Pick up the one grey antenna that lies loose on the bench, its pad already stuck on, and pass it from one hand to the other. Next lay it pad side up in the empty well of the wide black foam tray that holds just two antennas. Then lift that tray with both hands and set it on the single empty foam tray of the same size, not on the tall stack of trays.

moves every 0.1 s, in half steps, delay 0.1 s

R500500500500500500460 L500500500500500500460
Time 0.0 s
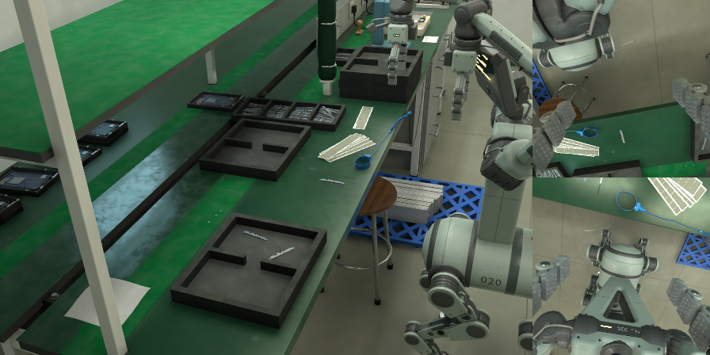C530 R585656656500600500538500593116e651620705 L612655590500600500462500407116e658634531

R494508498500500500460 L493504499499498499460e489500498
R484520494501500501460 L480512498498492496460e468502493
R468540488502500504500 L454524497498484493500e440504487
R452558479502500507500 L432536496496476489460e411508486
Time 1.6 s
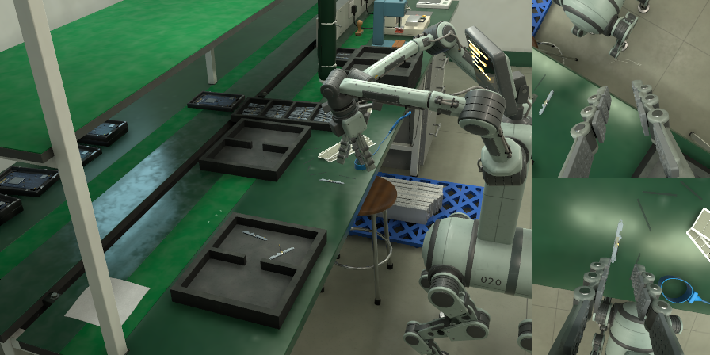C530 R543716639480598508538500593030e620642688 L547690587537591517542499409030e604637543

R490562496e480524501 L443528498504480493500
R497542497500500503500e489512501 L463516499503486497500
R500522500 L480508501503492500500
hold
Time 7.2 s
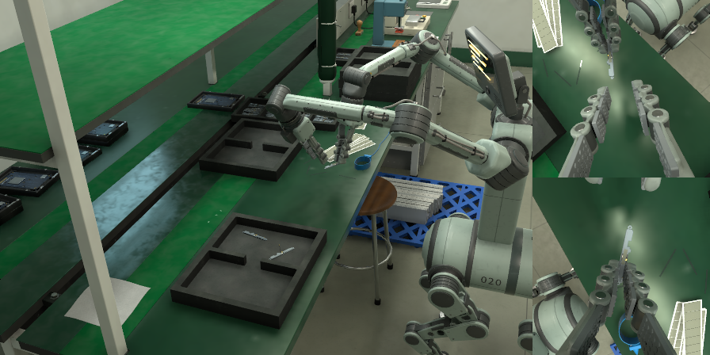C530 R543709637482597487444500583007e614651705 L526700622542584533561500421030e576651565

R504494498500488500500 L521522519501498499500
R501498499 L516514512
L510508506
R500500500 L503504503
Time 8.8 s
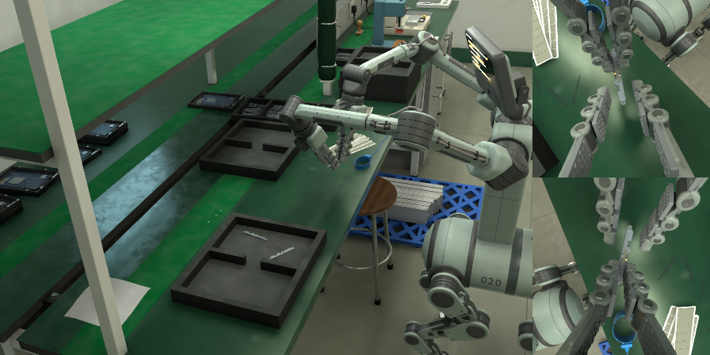C530 R544708637482597486439500579007e614652706 L534709629543584534561500421030e577653560

L499500499500500500477
hold
L500500500
hold
hold
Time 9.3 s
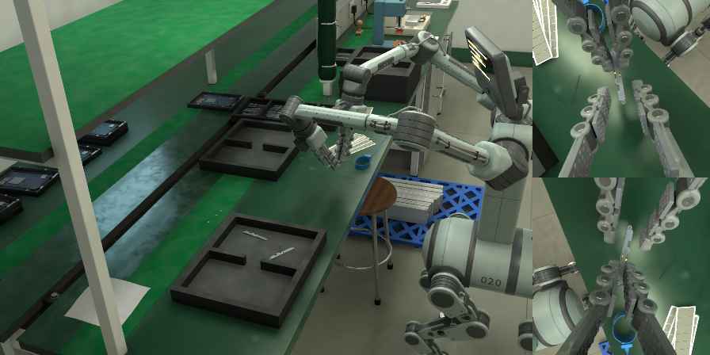C530 R544708637482597486439500579007e614652706 L533709628543584534561500421018e577653560

hold
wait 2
L500500500500500500497
hold
hold
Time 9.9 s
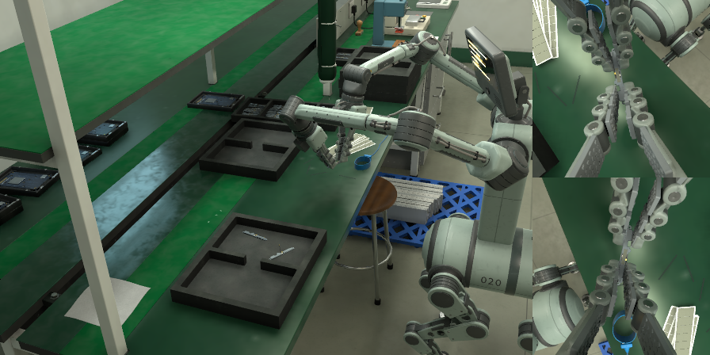C530 R544708637482597486439500579007e614652706 L533709628543584534561500421008e577653560

hold
hold
hold
R500500500500500500523
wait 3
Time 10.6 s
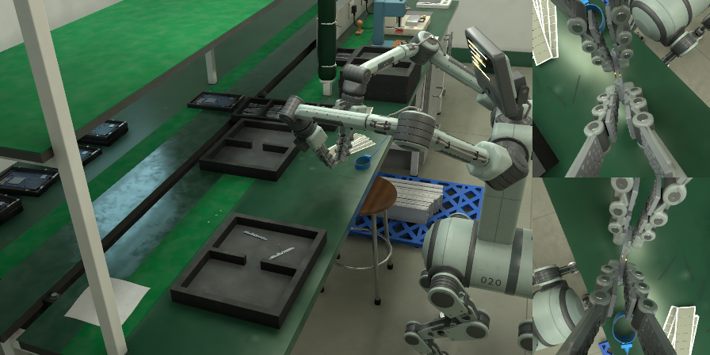C530 R544708637482597486439500579011e614652706 L533709628543584533561500421008e577653560

hold
hold
R503496503 L494500495
R507488507 L484500485
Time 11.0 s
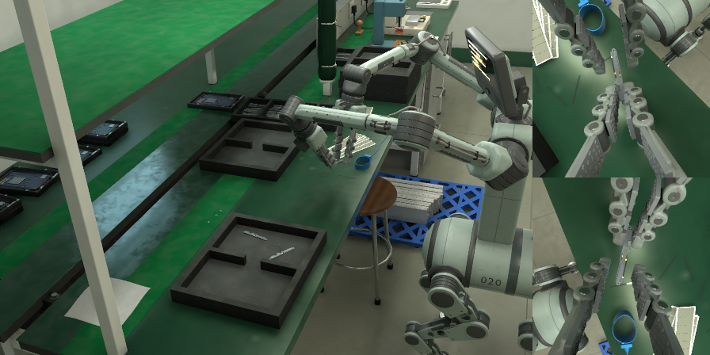C530 R544708637482597486439500579030e615652706 L533708628543584533561500421008e577654560

R512478511499502501500 L471502466500498500500
R513474512497508503500 L461502442500494500500
R508478509498514506516e519476512 L459502429500486500500
R498488506496520507500e517478505 L465504431500476500500
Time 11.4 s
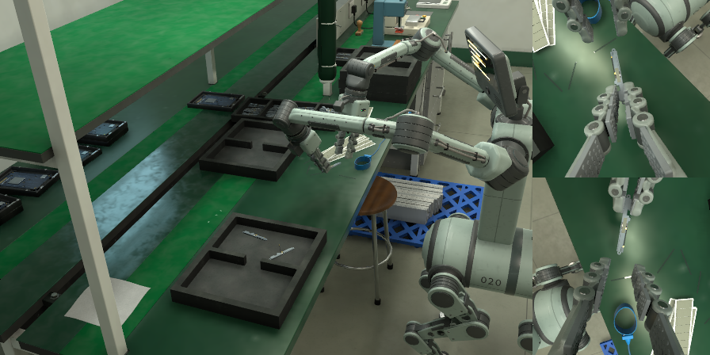C530 R546703639479597486443500582030e618648709 L525709617541584536566500425008e576656557

R490500502495524506500 L468504434500466500500
R486506501495524506500 L470504434500464500500
R486508498495522509500 L470502434499464501500
R486510498496522510500 L470502434499464501500
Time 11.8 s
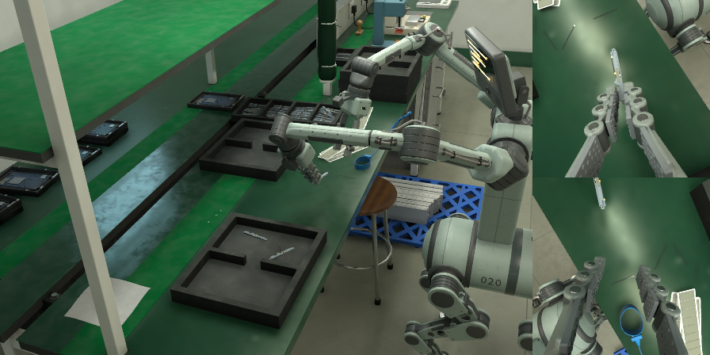C530 R544703639472595486457500590046e620646709 L519710604532583545581500442008e581659547

R486510498498524509500 L472504432500466500500
R484510497498524509500 L470504434500466500500
R487510497498522509500 L470502434500464500500
R487510497496522510500 L470502434499464501500
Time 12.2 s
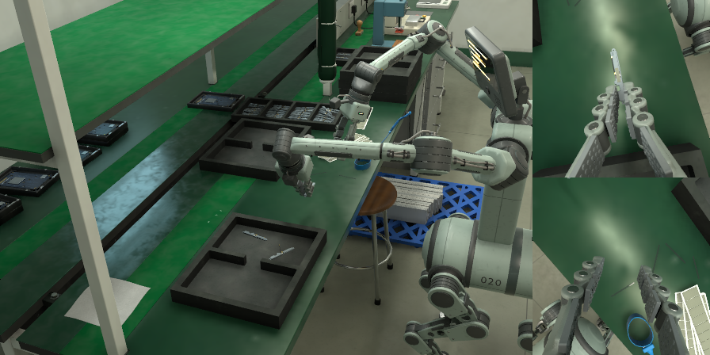C530 R541706639463593490474500597046e621643707 L513710589519583552594500466008e585661539

R486510498498524511500 L470504431499464501500
R486510498499524510500e508482473 L472504432499464499500
R486510498501522508500 L472504432499466499500
R486510498499522510500 L469504433500466500500
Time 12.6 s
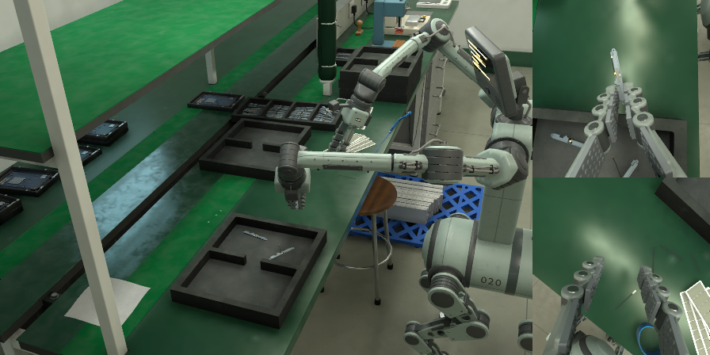C530 R538708638455589497492500600046e622640701 L506711574504584555600500493008e589663533

R486510498499522510500 L470504434500464500500
R487508497499524510500 L470502434499464501500
R487508497502524510500 L472502432499466501500
R487510499502522510500 L470502431500464500500
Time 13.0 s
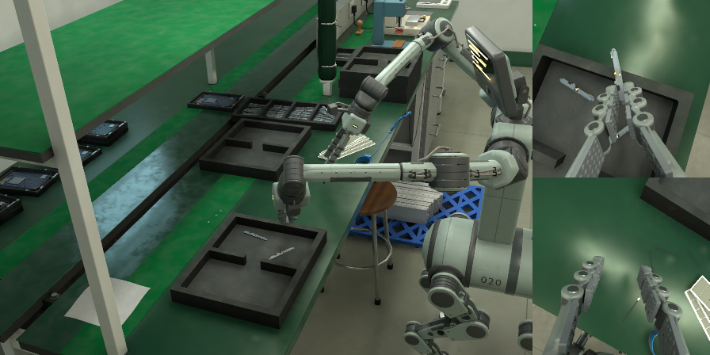C530 R535710638449586505510500599046e623639694 L499712559489584554598500520008e591665529

R486510498502522510500 L470506431500464500500
R486510498502524510500 L470504434499464501500
R489510498502522510500e492510466 L470504431499464499500
R490508499503520508500e485518481 L470502431500464500500
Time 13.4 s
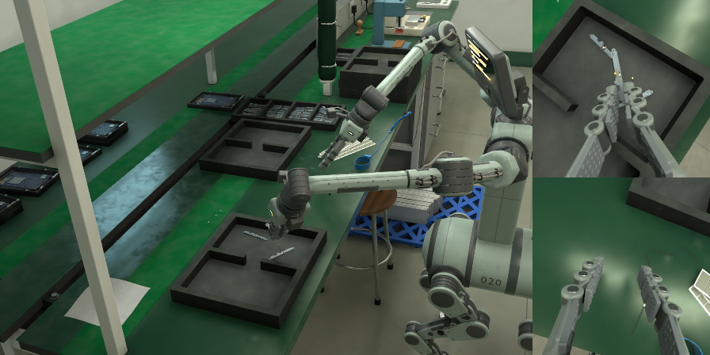C530 R531712637444582516528500596046e622639686 L493712543474584549588500547008e592667528

R490506499502514504500e482518490 L470502434499464501500
R493504499502510504500e487514497 L470504431499464501500
L472504435500466500500
L475504443500470500500
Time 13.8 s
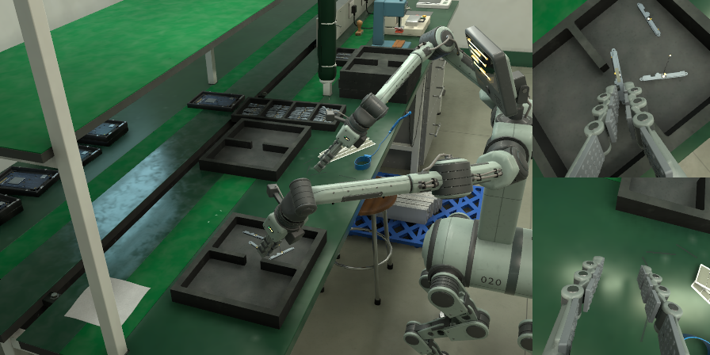C530 R530714637443579523537500593046e619642684 L486713528462584540572500569008e590669529

L480500456499478501500
R500500500 L487500470497484500500
L492500485
L497500495500496500500
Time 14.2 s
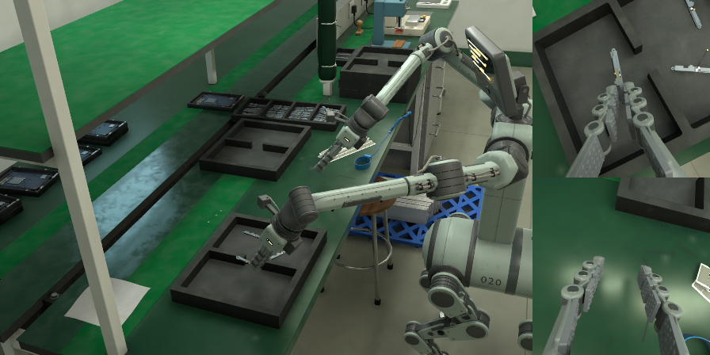C530 R530714637443579523537500593046e619642684 L483714519457584533561500579008e588670531

hold
hold
hold
L500510500
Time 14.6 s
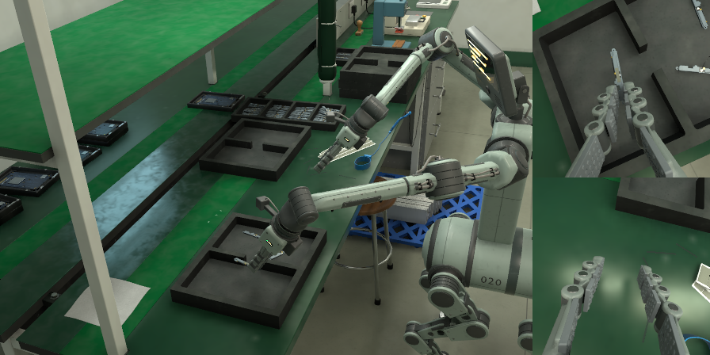C530 R530714637443579523537500593046e619642684 L482714519456584533560500580008e588670530

L500522500
L499532499
L500536500500502500500
L500534500
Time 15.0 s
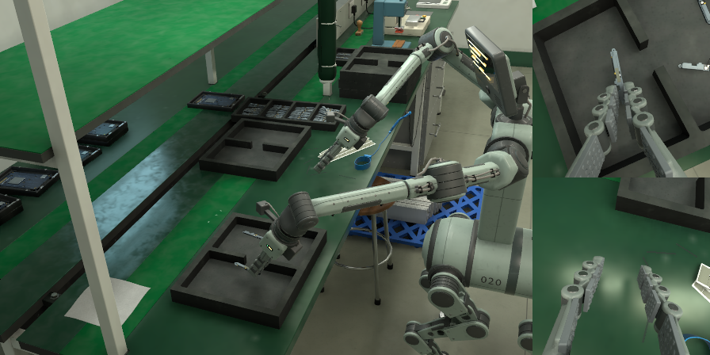C530 R530714637443579523537500593046e619642684 L482719519456584533560500580008e588672529

L500528500
L499518501
L500512500500500500514
L500506500
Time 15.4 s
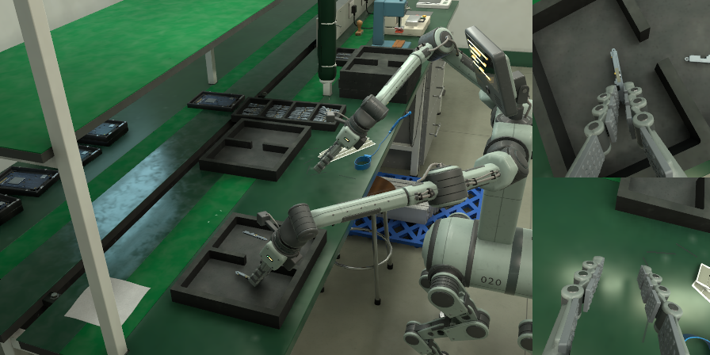C530 R530714637443579523537500593046e619642684 L482724519456584533561500579008e589673528

hold
hold
hold
hold
